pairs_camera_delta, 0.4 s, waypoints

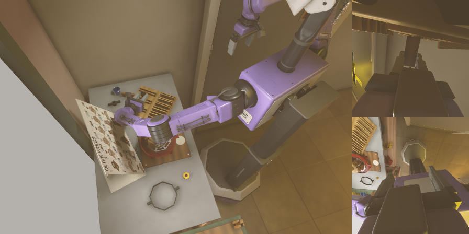R 283 -311 957, -2 52 86, 83 -46 30, 94. L -189 -124 1237, 35 -60 72, -93 -32 19, 32. Base. Camera 1085, 2 -52 -86

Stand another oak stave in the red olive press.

R: position x=+0 y=+0 z=+0 | L: position x=+0 y=+7 z=+10 rotation rx=+0.0 ry=+0.0 rz=-0.1 grip=-3 | base forward=+0 left=+0 turn_left=+0.0
